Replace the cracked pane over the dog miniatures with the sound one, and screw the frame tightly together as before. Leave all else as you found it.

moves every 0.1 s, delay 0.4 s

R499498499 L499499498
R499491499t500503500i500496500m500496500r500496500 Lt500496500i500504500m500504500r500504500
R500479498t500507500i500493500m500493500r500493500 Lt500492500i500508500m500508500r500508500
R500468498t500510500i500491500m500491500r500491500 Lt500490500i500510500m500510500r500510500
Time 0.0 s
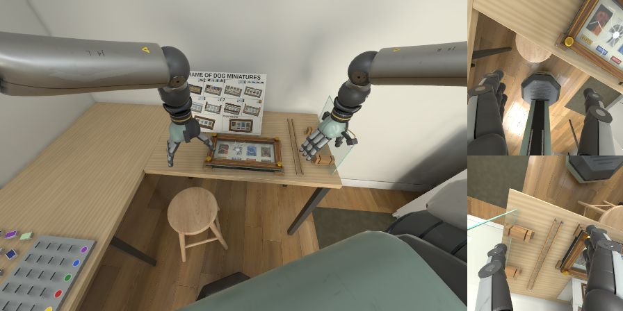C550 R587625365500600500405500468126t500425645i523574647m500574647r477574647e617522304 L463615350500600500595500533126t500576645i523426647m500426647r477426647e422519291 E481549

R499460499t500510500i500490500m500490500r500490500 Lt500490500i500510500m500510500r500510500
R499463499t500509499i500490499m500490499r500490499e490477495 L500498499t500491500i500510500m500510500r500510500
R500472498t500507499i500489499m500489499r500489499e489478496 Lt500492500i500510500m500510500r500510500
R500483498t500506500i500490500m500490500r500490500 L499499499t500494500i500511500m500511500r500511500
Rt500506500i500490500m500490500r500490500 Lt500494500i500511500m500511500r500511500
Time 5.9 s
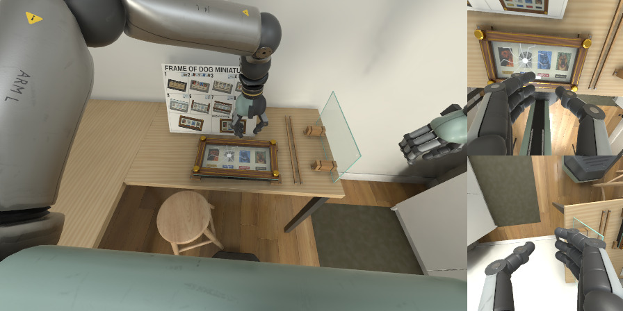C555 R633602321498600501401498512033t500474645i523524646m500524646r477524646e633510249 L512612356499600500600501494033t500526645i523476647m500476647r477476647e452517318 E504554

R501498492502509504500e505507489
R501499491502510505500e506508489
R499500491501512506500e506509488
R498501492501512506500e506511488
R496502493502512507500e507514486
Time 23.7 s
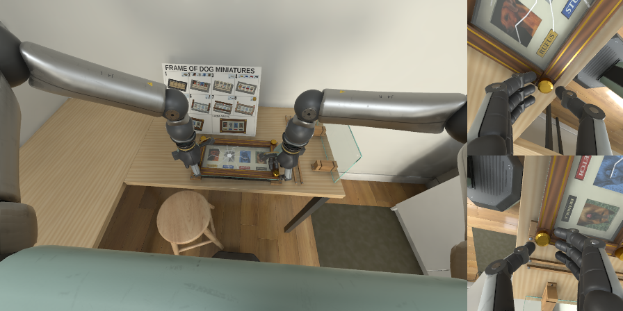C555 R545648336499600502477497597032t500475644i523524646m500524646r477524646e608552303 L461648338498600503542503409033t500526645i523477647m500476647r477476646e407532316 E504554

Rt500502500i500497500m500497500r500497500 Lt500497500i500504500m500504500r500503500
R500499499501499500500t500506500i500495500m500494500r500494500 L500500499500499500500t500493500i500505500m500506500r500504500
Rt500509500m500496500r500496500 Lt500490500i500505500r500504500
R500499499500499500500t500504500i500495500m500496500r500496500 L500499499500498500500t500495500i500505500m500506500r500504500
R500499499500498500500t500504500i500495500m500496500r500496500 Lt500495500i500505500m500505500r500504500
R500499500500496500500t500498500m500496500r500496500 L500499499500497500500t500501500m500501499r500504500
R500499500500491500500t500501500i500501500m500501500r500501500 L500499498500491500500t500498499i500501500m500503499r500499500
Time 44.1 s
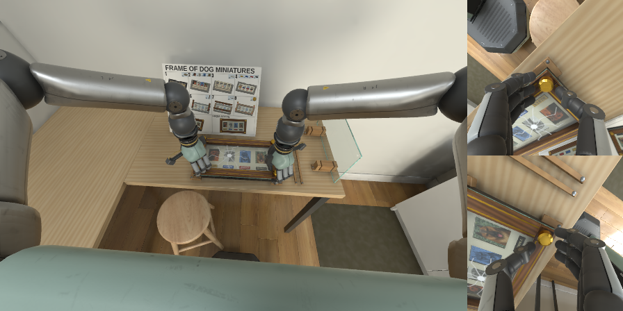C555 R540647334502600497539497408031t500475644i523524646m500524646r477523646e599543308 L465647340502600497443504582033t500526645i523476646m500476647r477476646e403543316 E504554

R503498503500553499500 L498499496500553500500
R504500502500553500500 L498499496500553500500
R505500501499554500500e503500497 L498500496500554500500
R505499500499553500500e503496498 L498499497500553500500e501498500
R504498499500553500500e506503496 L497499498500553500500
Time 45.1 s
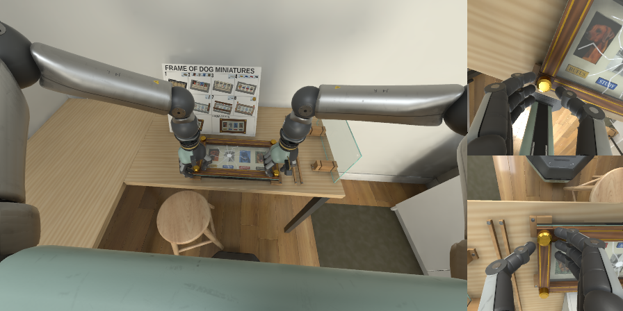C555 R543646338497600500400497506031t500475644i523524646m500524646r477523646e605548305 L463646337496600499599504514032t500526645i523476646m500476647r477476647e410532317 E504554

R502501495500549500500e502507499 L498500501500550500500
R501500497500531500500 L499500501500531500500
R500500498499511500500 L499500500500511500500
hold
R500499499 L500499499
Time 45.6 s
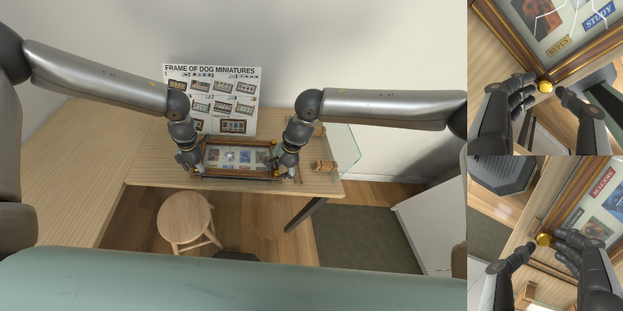C555 R545647336499600503453497588031t500475644i523524646m500524646r477523646e607550303 L462648338497600503564504423032t500526645i523476646m500476647r477476647e408531316 E504554

Ri500499500m500499500 Lt500499500i500501500m500502500r500502500
Rt500504500i500495500m500496500r500496500 L500499499500499500500t500495500i500504500m500505500r500505500
R500499499501499500500t500508500m500492500 Lt500492500
Rt500504500i500495500m500496500 L500499499500499500500t500495500i500504500m500505500r500505500
R500499499500499500500t500504500i500495500m500496500r500496500 L500499499500498500500t500495500i500504500m500505500r500505500
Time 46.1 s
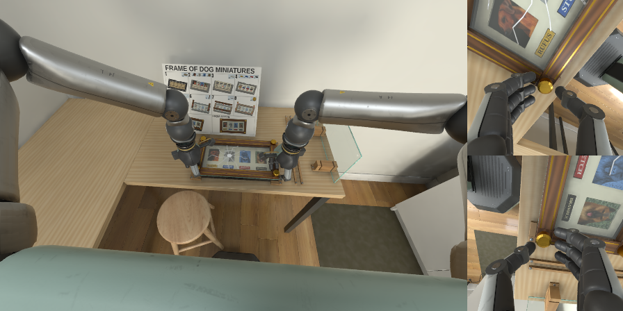C555 R545648336499600502479498598031t500475644i523524646m500524646r477523646e608552303 L461648338498600503540503408032t500526645i523476646m500476647r477476647e409529316 E504554

R500499499500498500500t500504500i500495500m500496500 L500499499500498500500t500496500i500504500m500505500r500505500
R500499500500497500500r500496500 L500500498500497500500t500501500i500504500m500500499
R500499500500491500500t500499500i500500499m500501500r500501500 L500500498500491500500t500497499i500500499m500502499r500500499
R499499501500482500500t500503499i500499500m500500499r500501500 L501499498500482500500t500493497i500501499m500505498r500502499
R498500502501467500500i500499499r500500499 L502499498500468500500t500489496i500503499m500508498r500503499
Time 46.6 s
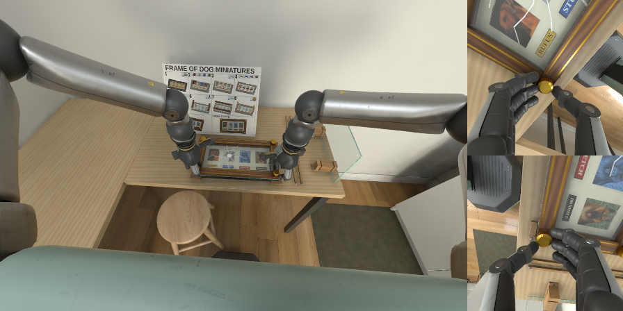C555 R545648336499600503477497597019t500480644i523517647m500517646r477518646e608551303 L461648338498600503542503410020t500520645i523482646m500482647r477483647e409529316 E504554

R497500502501454500500m500499500r500499500 L503499498501454500500t500490496r500504499
R496499503501448500500t500505498i500498499m500499500e494492504 L504499498501447500500t500493497r500502499
R496499503501447501500t500505498m500498500r500498500e493489504 L504499499500447500500t500493497m500508497r500501499
R496499501500447501500t500506497i500497499e490488505 L504498500500447500500i500502499
R495499500501447500500t500507497m500497499r500498499 L503498501500447500500t500492498i500503499m500509497r500501500
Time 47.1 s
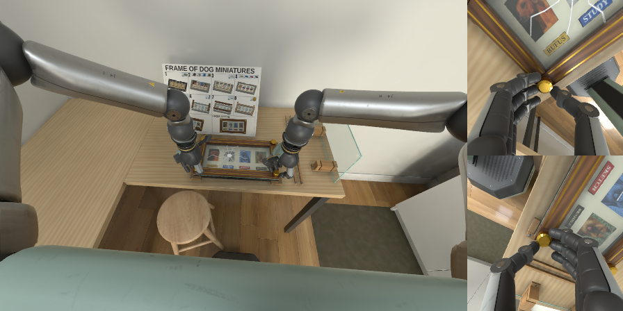C555 R545648337498600502434497575016t500482644i523515646m500516646r477517646e607550304 L462648337497600502580503440016t500516644i523485645m500482647r477487645e408533316 E504554

R495500498501446500500t500507498i500495499m500497499r500498499 L503499501500446500500
R495499498501446500500t500507498i500494498r500498499 L503498501500446500500e500508501
R495499497501447500500t500507498i500493498m500496499r500498500 L502498501500447500500i500504499m500510497r500501500
R496499495501447500500t500507498m500495499r500498500e488490505 L502499501500447500500
R496499494500447501500i500492498r500498500e489486504 L501499502500446501500
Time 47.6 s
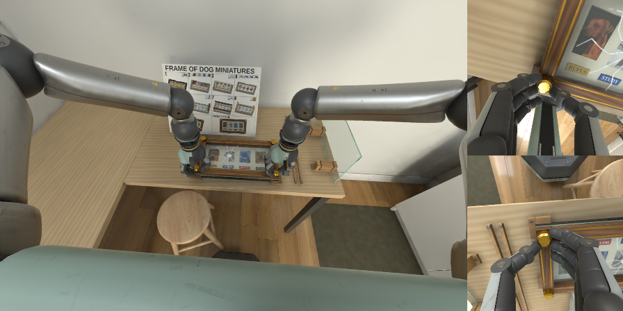C555 R543648338497600500400497494013t500484643i523515646m500515646r477515645e603545305 L464648337497600498596503526015t500515644i523486645m500482647r477489645e407538317 E504554

R498499494500446501500t500508498 L501498502500446500500
R499500494501446500500m500495498r500498500 L500499501500447500500
R500500494501447500500t500509497 L500499501499447500500
R501500493501447501500e490488502 L499499502499447500500e496508498
R501499494501447501500e491486501 L498499501500446500500
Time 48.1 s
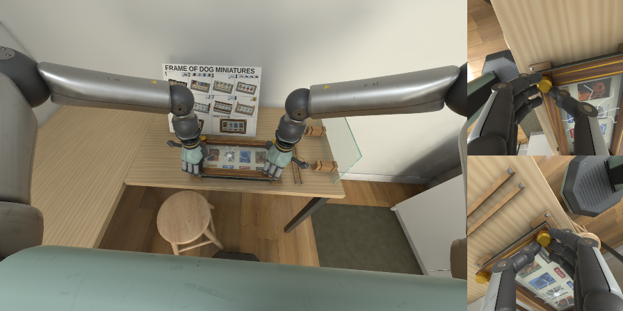C555 R540647337498600497453497412012t500484644i523514646m500514646r477512645e598539307 L465648339499600497528503596015t500516644i523486645m500483647r477490645e405543317 E504554

R503499494501447501500t500507498m500495499e494495501 L498498500500446501500
R503500495501447500500t500506498r500501500e501500500 L498499500499447500500
R504500496501446501500t500505498m500496499e499499500 L498499499500447500500
R504499497501447501500t500504498i500494498e503501499 L498498498500447500500i500502500m500507498e496502498
R505499498501447501500t500504499r500501501e503502499 L498499498500447500500e498497498
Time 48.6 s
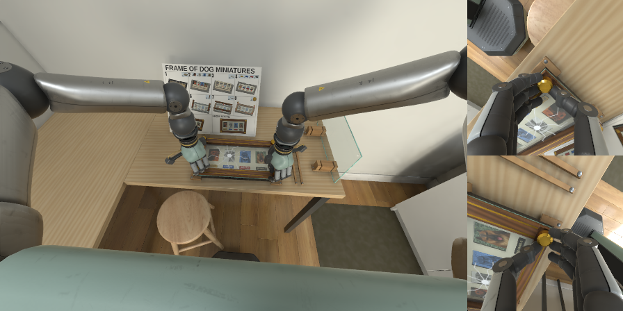C555 R541647334502600497550497413011t500485644i523515646m500514646r477511645e593532308 L464648341503600498433503574015t500516644i523487645m500484647r477490645e401548315 E504554

R505500499501446501500t500503499i500493498e506504498 L498499497500447500500
R505500500501446501500t500504499e505501498 L499499497500447499500t500492497
R504499501501451501500e506504498 L500499496499450499500i500501499e501497500
R501499501501469501500t500503499i500494498m500497499e506506499 L501499497500469500500t500493498e504492501
Ri500495498r500501500 L502499498500490500500m500506498
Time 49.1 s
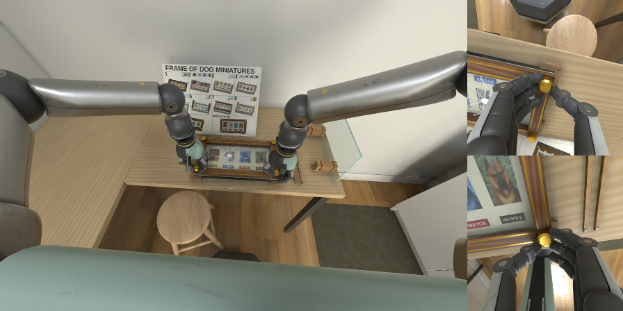C555 R543647332503600500600497508012t500485644i523515647m500514646r477512646e596532307 L462648341503600502404503472015t500516645i523487646m500484647r477490645e398550313 E504554

R499500500t500502499m500497499
R498500500500500500500
Ri500494498
Ri500495499m500498500 L503499499t500495498m500505498
Rt500501500i500498500m500499500 Lt500498499i500501500m500502499
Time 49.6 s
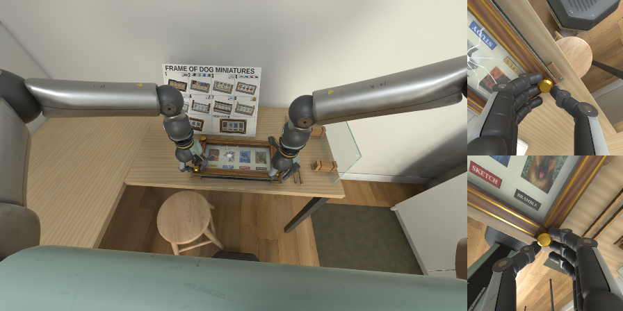C555 R545648333502600501585497552012t500484644i523515646m500514646r477513646e598533307 L461648341502600502428503431015t500516645i523487645m500484647r477490645e397550313 E504554

R498499500501502501500t500499500i500501500m500501500 Lt500501500i500499500m500499500
Rr500501500 L503499499500502500500r500499500
R499500500500503500500t500499500 L503499499500504500500t500501500i500498500m500499500r500498500
R498499500500510500500t500498500i500501500m500501500r500502500 L503498500501510500500m500499500
R498498499500519500500t500496500i500503500m500503500r500504500 L503497500501519499500t500502500i500496500m500497500r500496500
R497497499500534500500t500492500i500507500m500507500r500508500 L503497500500536499500t500506500i500493501m500494500r500491501
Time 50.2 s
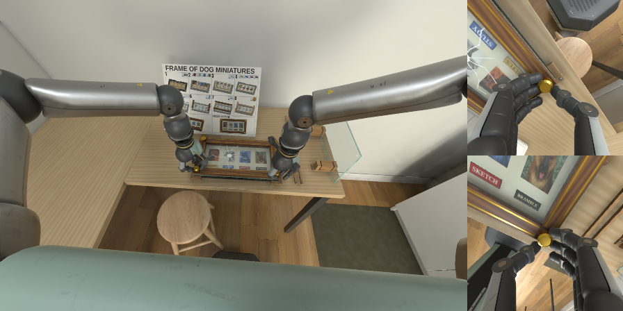C555 R544648333502600502586497552014t500484644i523516647m500516646r477513646e598533307 L461648341502600502428503431017t500518645i523486645m500483647r477490645e397550313 E504554

R496497499499548500500i500507500m500508500r500508501 L503497500500550500500t500507499i500493501r500490501e506490503
R496499500499554500500m500505500 L504498500500556500500t500506499i500494501r500492502
R496499501499555499500r500504500 L504499500501558500500t500503499r500495501
R496499501499555499500r500502500 L504500499501558500500t500501500e511490505
R496499502500556499500 L504499498500558500500t500499500r500498500e511488505
